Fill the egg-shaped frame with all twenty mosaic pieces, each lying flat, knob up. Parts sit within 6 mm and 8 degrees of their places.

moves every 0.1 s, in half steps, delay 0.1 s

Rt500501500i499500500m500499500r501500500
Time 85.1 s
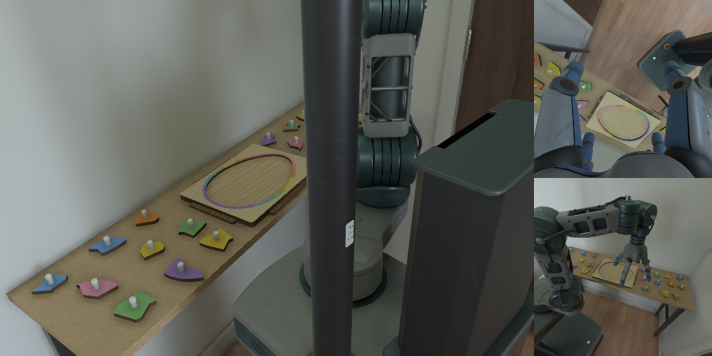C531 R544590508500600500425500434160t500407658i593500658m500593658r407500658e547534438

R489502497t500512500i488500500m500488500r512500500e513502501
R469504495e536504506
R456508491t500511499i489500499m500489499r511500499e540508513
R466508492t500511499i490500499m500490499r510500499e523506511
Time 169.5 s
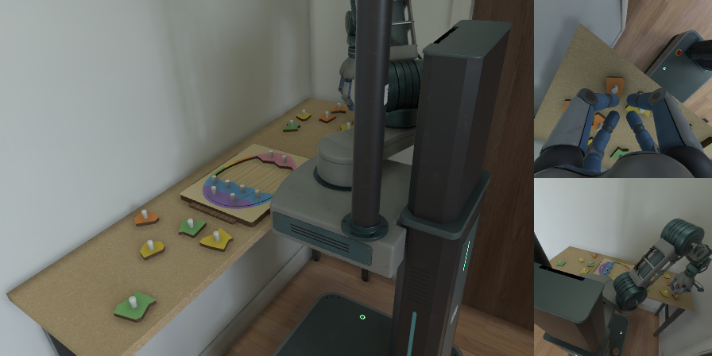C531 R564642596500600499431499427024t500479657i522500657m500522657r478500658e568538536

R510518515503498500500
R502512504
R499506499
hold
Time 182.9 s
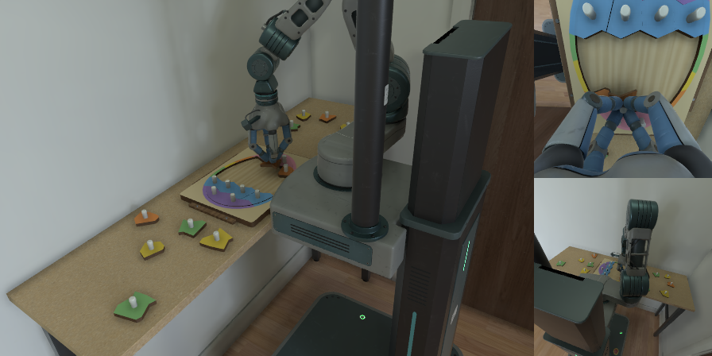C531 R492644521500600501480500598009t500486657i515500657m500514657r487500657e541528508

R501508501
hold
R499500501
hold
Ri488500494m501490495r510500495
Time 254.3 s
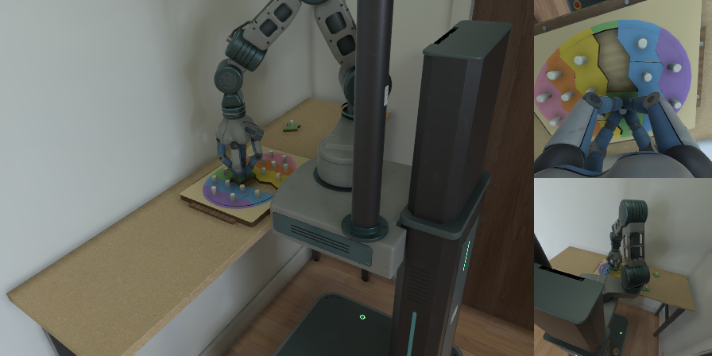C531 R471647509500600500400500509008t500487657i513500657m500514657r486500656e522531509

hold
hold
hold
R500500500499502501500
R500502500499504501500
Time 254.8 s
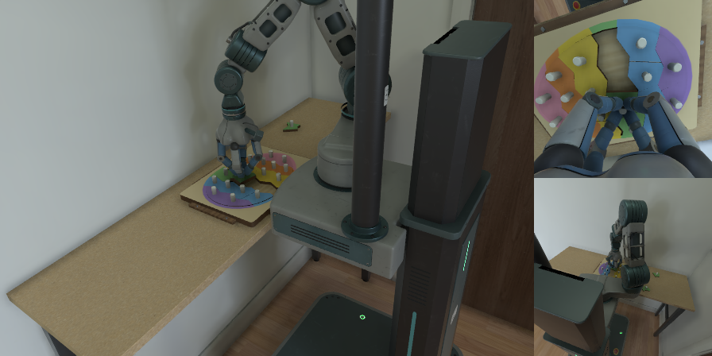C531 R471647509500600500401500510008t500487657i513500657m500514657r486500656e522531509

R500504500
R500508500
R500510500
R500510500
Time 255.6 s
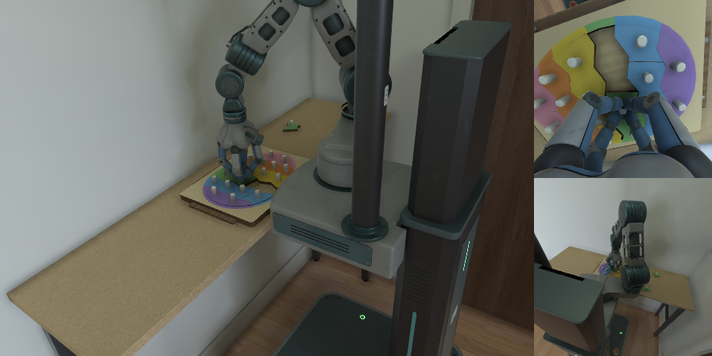C531 R471650510500600500401500512008t500487657i513500657m500514657r486500656e520532509

Rt500502500i497500499m500497499r503500499
Rt500499500i501500500m500501500r499500500
Rt500497500i503500500m500503500r497500500
Rt500495500i505500500m500505500r495500500
Rt500494500i506500500m500506500r494500500
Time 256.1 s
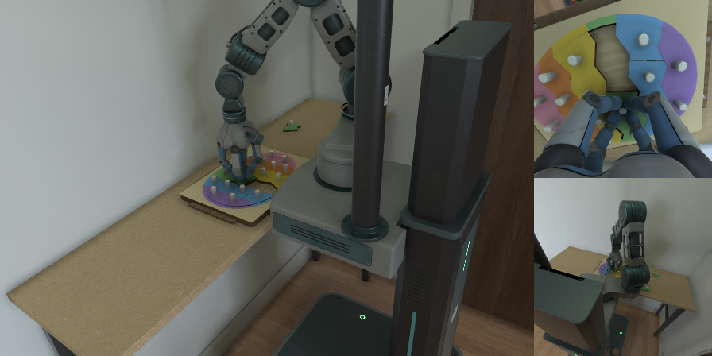C531 R471650510500600500401500511012t500484657i515500657m500516657r484500657e520532509

Rr496500501
hold
hold
hold
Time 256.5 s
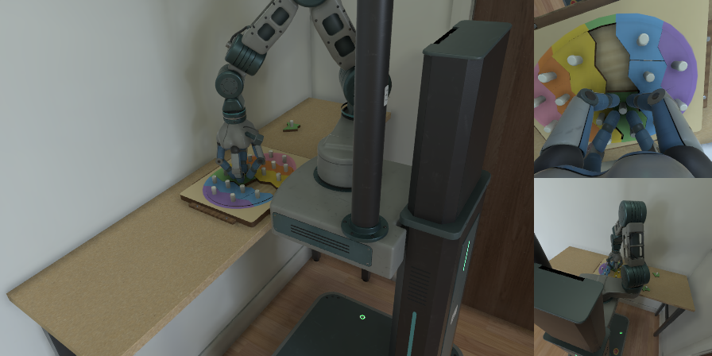C531 R471650510500600500401500511024t500479657i521500657m500521657r479500657e520532509

R500480500
R501462501
R506456511500504500500
R511462527501508499500
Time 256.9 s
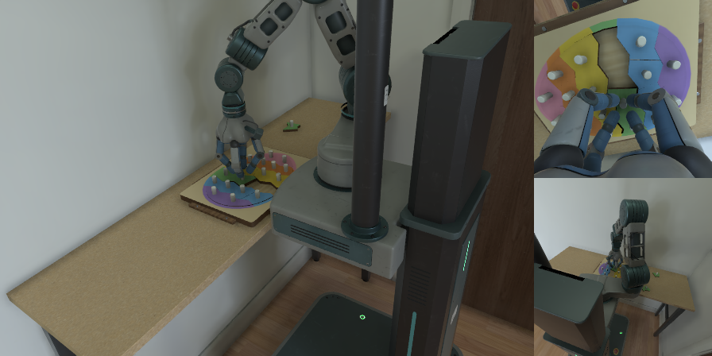C531 R471644511500600500401500512024t500479657i521500657m500521657r479500658e525530510

R521468550501514499500
R533474576500520500500
R543486597500524500500
R548496606500528500500
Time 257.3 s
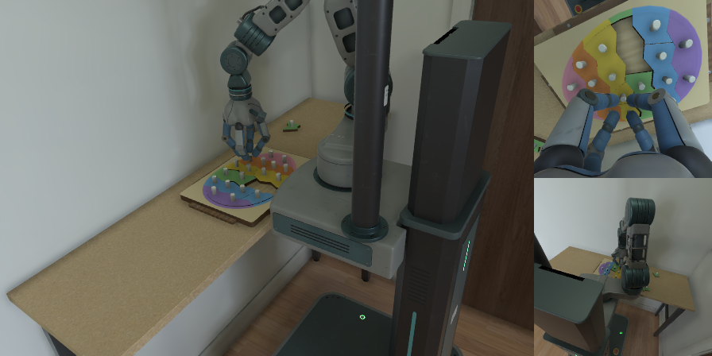C531 R478638526500600500403500525024t500479657i521500657m500521657r479500658e532528513

R549500611500530500500
R549500613500530500500
R551500615501530499500
R551502612501530499500e514514535
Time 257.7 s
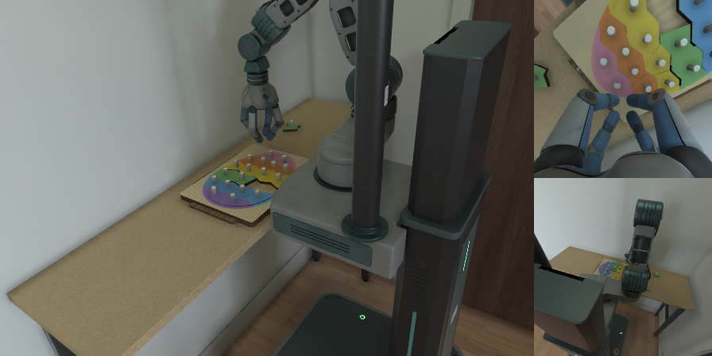C531 R488638550500600499411500546024t500479657i521500657m500521657r479500658e536529519

R551500612501530499500e514518538
R551500612503530500500
R549500613501528501500
R549502611500528500500
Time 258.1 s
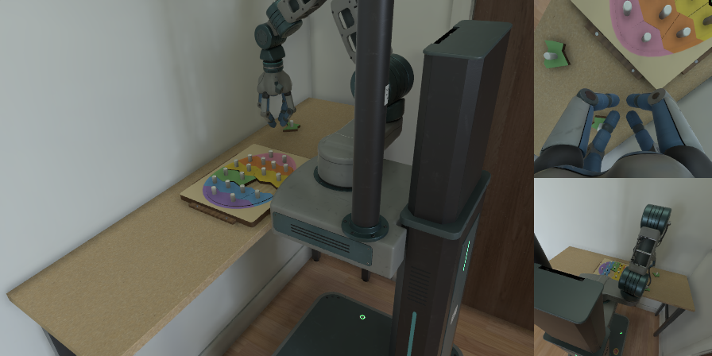C531 R498638571500600500421500562024t500479657i521500657m500521657r479500658e538532526

R545512601501526499500
R537522585503524500500
R525526560503516500500
R516524538503510500500
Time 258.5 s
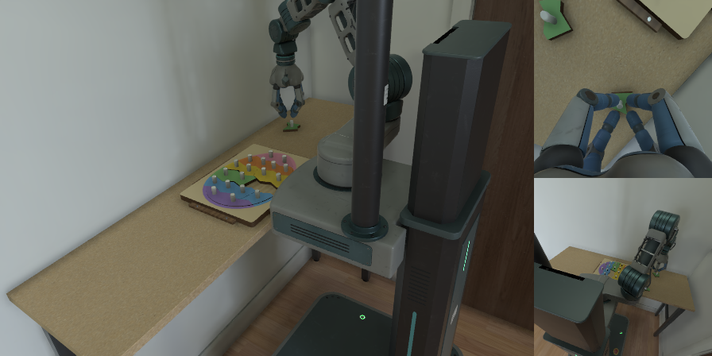C531 R508642592500600499435500576024t500479657i521500657m500521657r479500658e539538540

R506518517
R500512503
R499506499500500500500
hold
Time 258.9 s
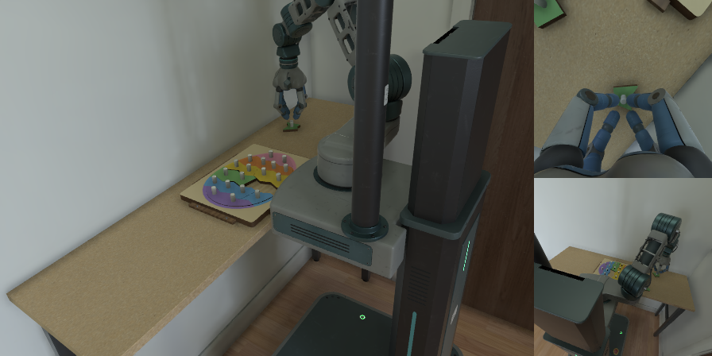C531 R508645594500600500436500577024t500479657i521500657m500521657r479500658e538540542

hold
hold
R499514499
R497528500
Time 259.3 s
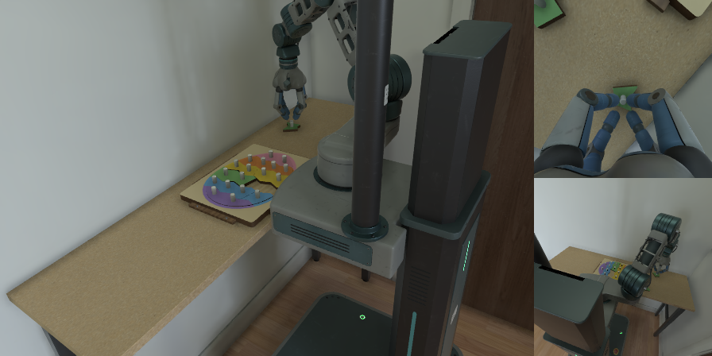C531 R508646594500600500436500577024t500479657i521500657m500521657r479500658e538540543

R499530501e497516509
R500522500t500505500i496500500m500495500r505500500e500514506
R501514499
R500508500t500505500i496500500m500495500r505500500
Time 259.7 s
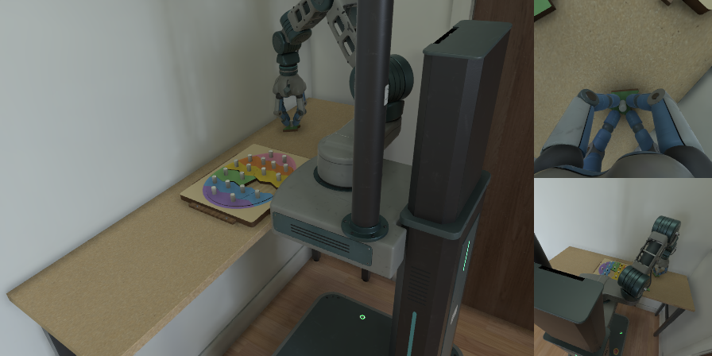C531 R508651594500600500436500577017t500482657i519500657m500518658r482500658e537543544

Rt500505500i495500500m500495500r505500500
Rt500505500m500495500r505500500
Rt500501500i495500500m500497500r506500500
Rt500502499i498500499m500497498r503500498
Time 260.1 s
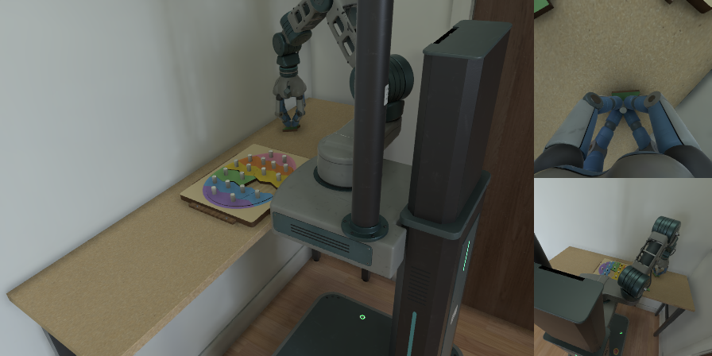C531 R508651594500600500436500577011t500485658i516500658m500515658r485500659e537543544

Rt500505497i493500496m500492495r508500495
Rt500509496i489500494m500488494r512500493
R500498500t500509495i488500493m500487493r513500493
R500484500t500508496i489500494
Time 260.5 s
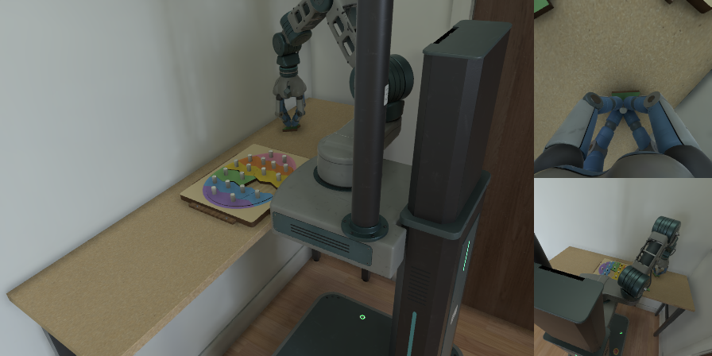C531 R508651594500600500436500577009t500487657i514500657m500514657r486500657e537543544

R499470499
R495458487500496500500m500488494
R491454472500488500500
R483456442500478500500
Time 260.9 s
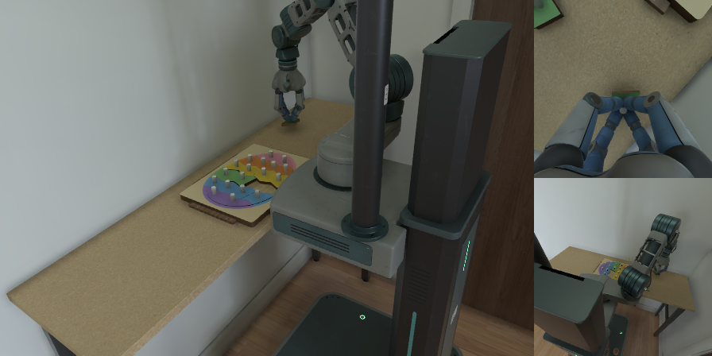C531 R507645593500600500435500576009t500487657i514500657m500514657r487500657e538540542

R474462417500468500500
R468476395500458500500
R463488382499452499500
R463496376499452499500
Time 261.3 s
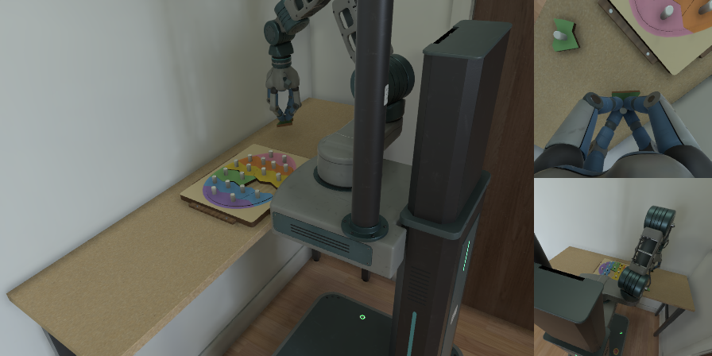C531 R501638571500600501415499553009t500487657i514500657m500514657r487500657e540531526

R462500375499452499500
R462500375497450500500e504488449
R460500376497450500500e505492455
R462500375497450500500
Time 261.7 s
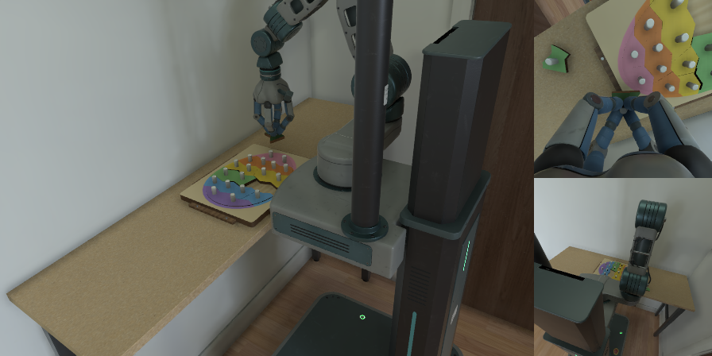C531 R493638547500600501403500523009t500487657i514500657m500514657r487500657e541528517

R462500375499450499500
R460500376500452500500
R463502379499452501500
R468508389497456500500
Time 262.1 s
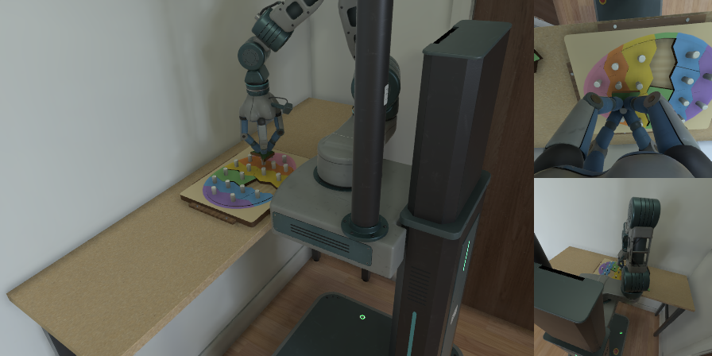C531 R484638518500600501402500482009t500487657i514500657m500514657r487500657e539526509

R472516404497462500500
R479524433499474499500
R488530458499484499500
R493528482499492501500
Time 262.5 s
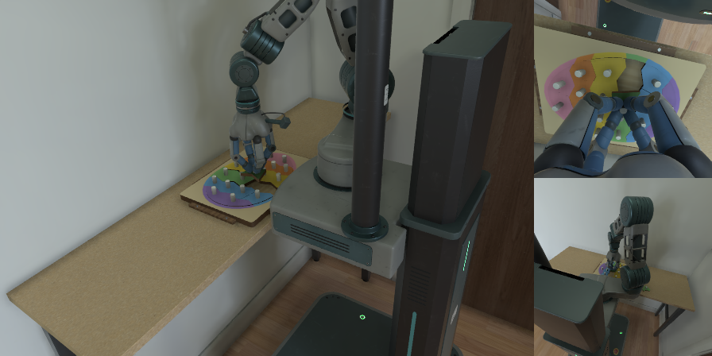C531 R480643502501600501407501462009t500487657i514500657m500514657r487500657e531527507

R497522494
R500514500
hold
R501502501
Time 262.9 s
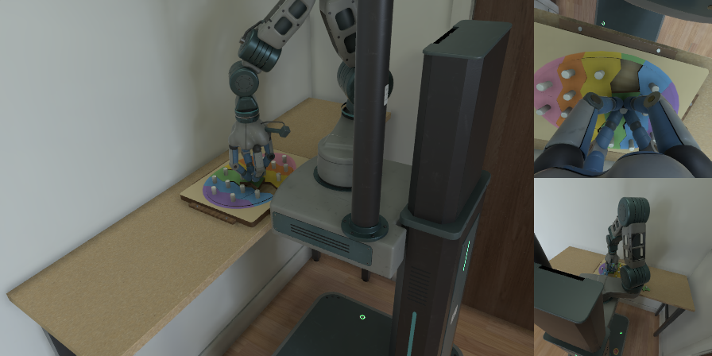C531 R479646501500600500408500461009t500487657i514500657m500514657r487500657e528528506

hold
hold
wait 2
R501502501500498500500
hold
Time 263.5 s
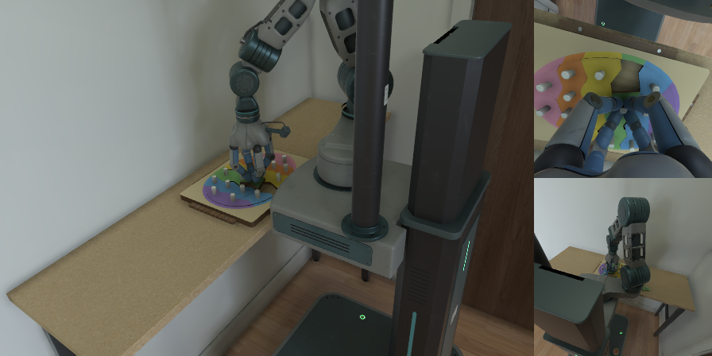C531 R480646502500600500408500461009t500487657i514500657m500514657r487500657e528528506

R500504500
hold
hold
hold
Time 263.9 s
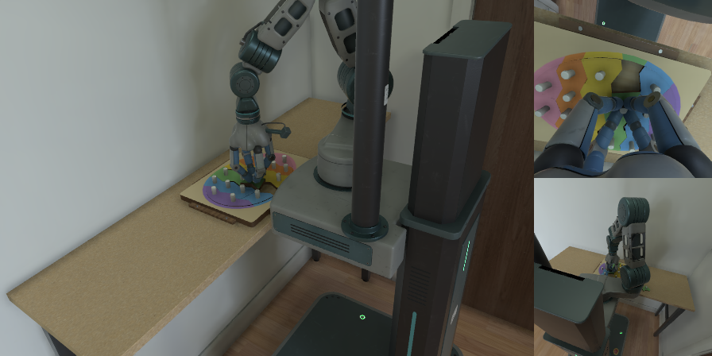C531 R480647502500600500408500460009t500487657i514500657m500514657r487500657e528528506

hold
R499500499
R499504499500498500500e500506494
R499508499
R500510500500500500500
R500510500
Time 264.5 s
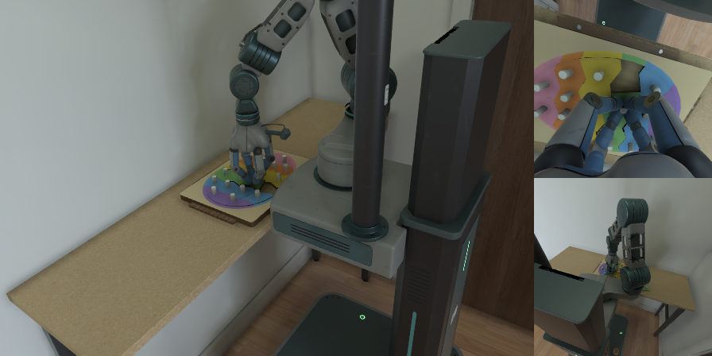C531 R479648501500600500409500460009t500487657i514500657m500514657r487500657e527529506

R499508501
hold
R497502500
R497502500t500505497i492500496m500491496r509500495
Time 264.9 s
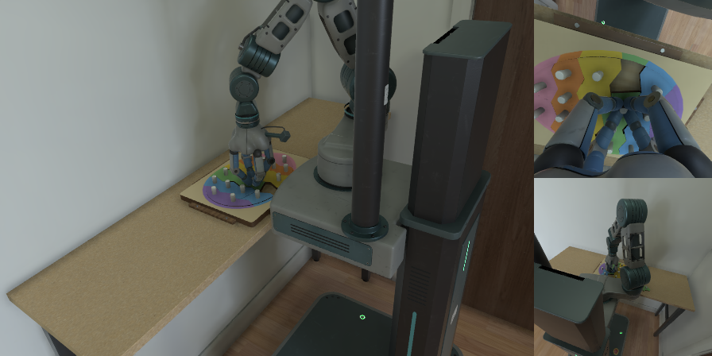C531 R479649501500600500408500460009t500487657i514500657m500514657r487500657e526530506

Rt500502499i497500498m500497498r503500498
Rt500499500i501500500m500501500r499500500
Rt500497500i503500500m500503500r497500500
Rt500495500i505500500m500505500r495500500
Rt500493500i507500500m500507500r493500500
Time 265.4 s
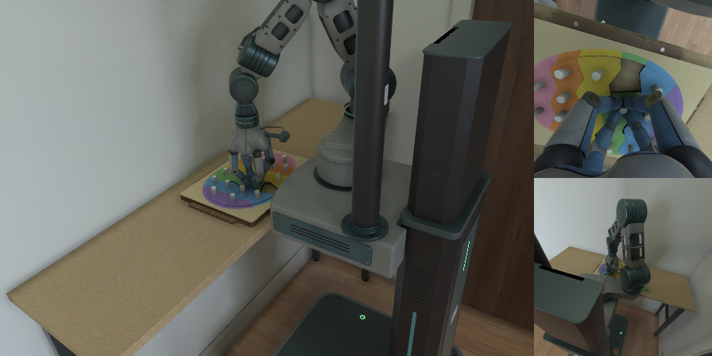C531 R479650501500600500408500460015t500483657i517500657m500517657r483500657e526530506

Rt500495500i504500500m500504500r495500500
hold
hold
hold
R500482500
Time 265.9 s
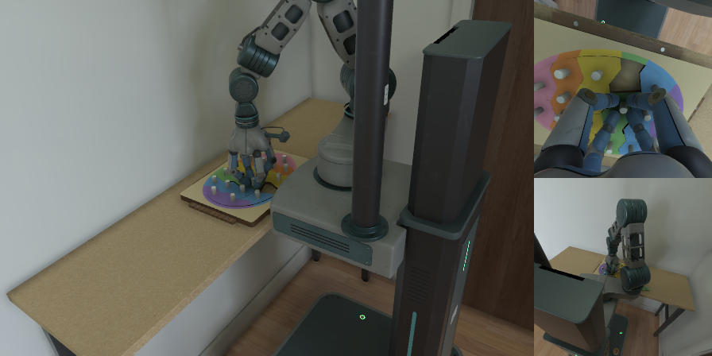C531 R479650501500600500408500460024t500478657i521500657m500521657r479500657e526530506

R501464501500502500500
R509456508500508500500
R519460518500516500500
R539468537500530500500
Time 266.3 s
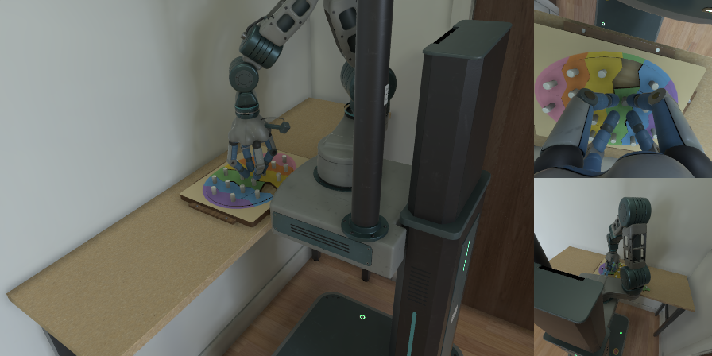C531 R481642503499600500406500465024t500478657i521500657m500521657r479500657e534527507

R558476552500544500500
R574486568500556500500
R582496576499564499500
R585500579499568499500
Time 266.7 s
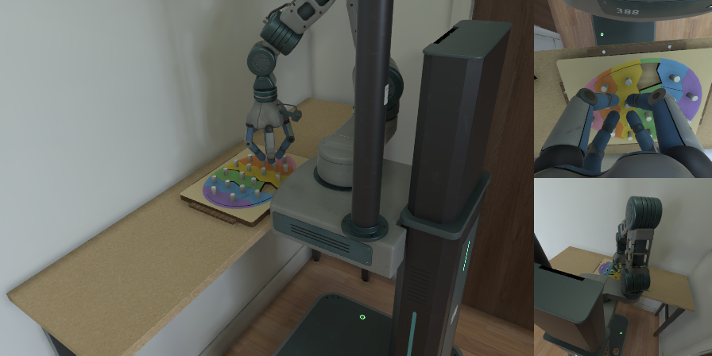C531 R496638517499600500400499504024t500478657i521500657m500521657r479500657e548525507

R587500580501568499500
R588500579501568499500e545502479
R588500579501568499500e535506481
R588500579501568499500e528506491
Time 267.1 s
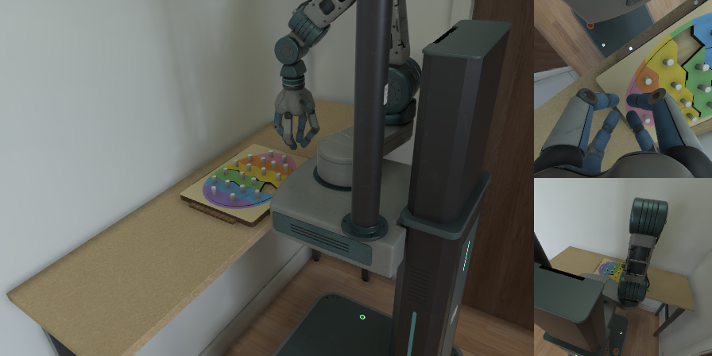C531 R514638534500600500415500552024t500478657i521500657m500521657r479500657e558525503

R582502579501566499500
R577512573500560500500
R566520561501552499500
R548524543501538499500
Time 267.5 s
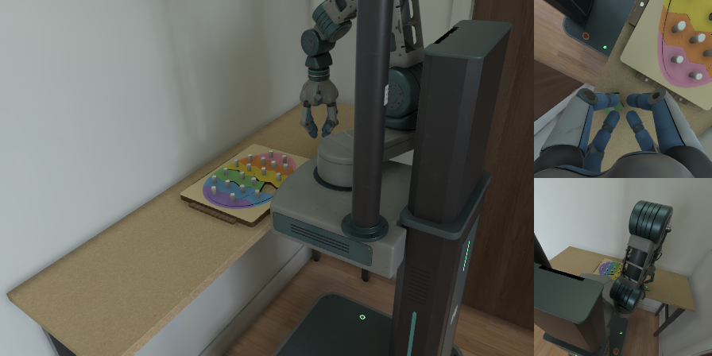C531 R531641549500600499446500584024t500478657i521500657m500521657r479500657e562526506

R527524526501522499500
R513518512501510499500
R504512504
R500506500
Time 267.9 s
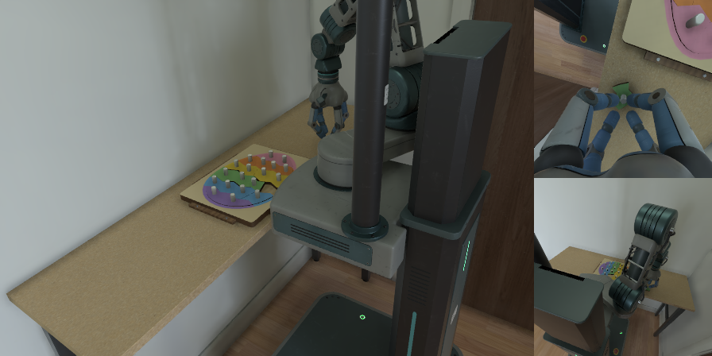C531 R535645553500600500455500589024t500478657i521500657m500521657r479500657e561528510

R499502499
hold
hold
R499514499
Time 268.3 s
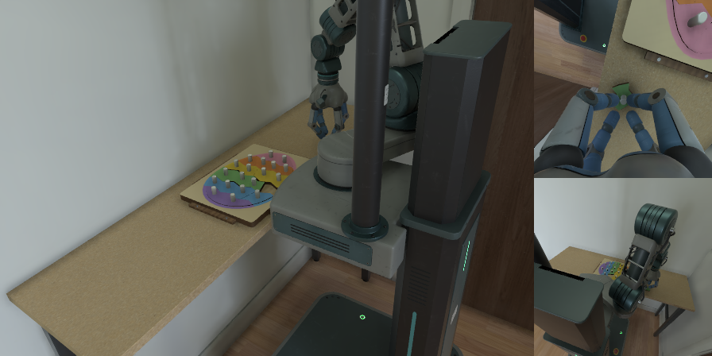C531 R535645552501600500455500589024t500478657i521500657m500521657r479500657e561528510

R497528500
R497530500
R500524500t500504500i496500500m500495500r505500500
R500514500
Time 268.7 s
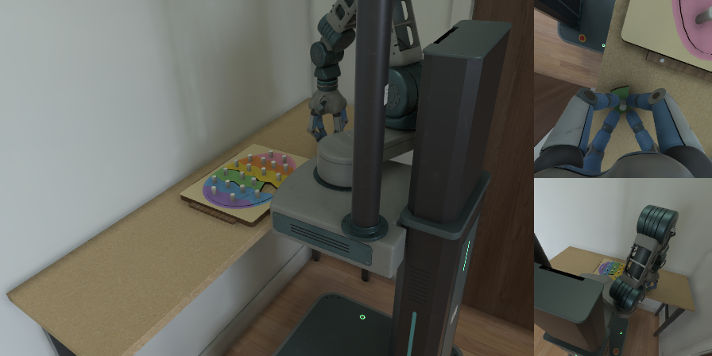C531 R534650552501600500455500589022t500479657i521500657m500520657r479500657e558529514

R500508500t500505500i496500500m500495500r505500500
Rt500505500i496500500m500495500r505500500
Rt500505500i496500500m500495500r505500500
Rt500505500i496500500m500495500r505500500
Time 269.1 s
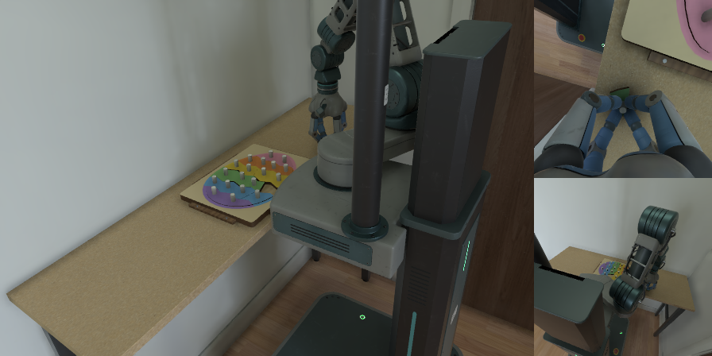C531 R535652552501600500455500589011t500485658i516500657m500515658r485500658e557530515

Rt500501499i500500501m500498499r501500499
Rt500503498i496500498m500494497r506500497
Rt500506496i491500495m500489494r511500494
R500498500t500509496i488500493m500487493r513500493
R500484500t500508496
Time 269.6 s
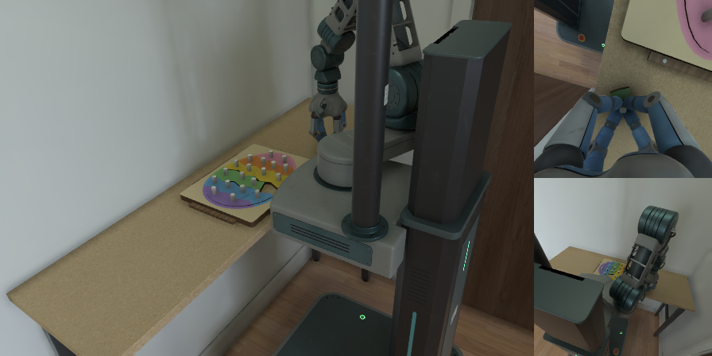C531 R535651552501600500455500589009t500486657i515500657m500514658r486500658e558530514

R499470499
R493458490500496500500
R484454479500490500500
R467456460500480500500
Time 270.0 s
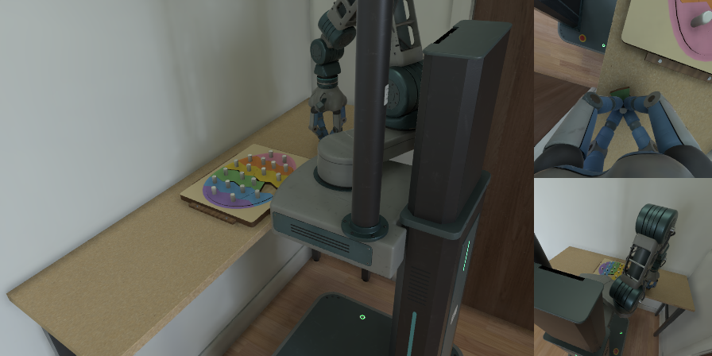C531 R533645551500600500453500588009t500486657i514500657m500514658r487500657e561527508

R452462440500470500500
R440476426499464501500
R434490415499460501500
R430498411499456499500e490500488
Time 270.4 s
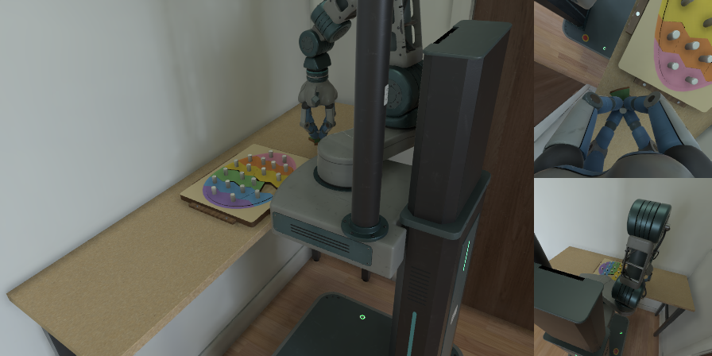C531 R523638538500600501435499576009t500486657i514500657m500514658r487500657e563524501

R430500411499456499500e482502496
R430500411499458501500e475500503
R429500413499456501500e468500508
R430502411497456500500e458502509
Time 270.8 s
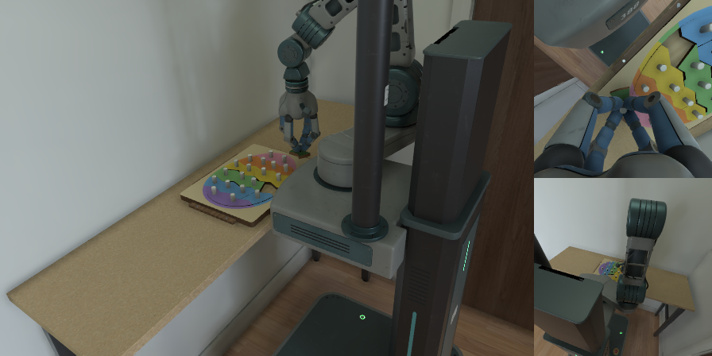C531 R508638519500600501414500551009t500486657i514500657m500514658r487500657e557525501

R432502412497458500500
R437506421499462501500
R446514432499466501500
R462524453499476501500e444506507
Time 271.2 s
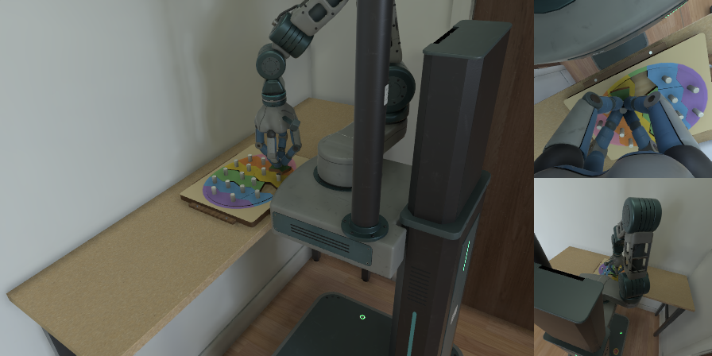C531 R494639501500600501403500523009t500486657i514500657m500514658r487500657e546526503

R475530471499486501500
R490530488
R498522496500498500500
R500512500
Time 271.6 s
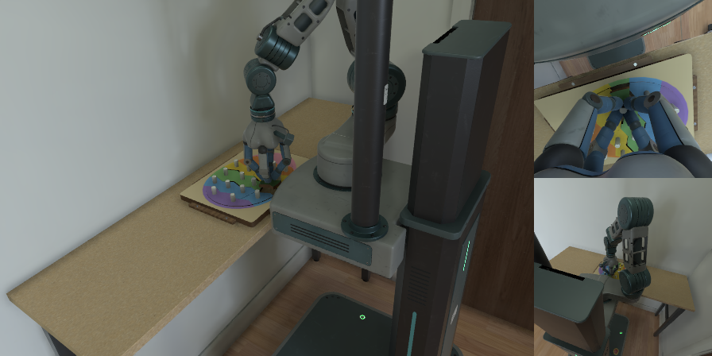C531 R490645495500600500401500514009t500486657i514500657m500514658r487500657e537527503

R499508501
hold
hold
hold
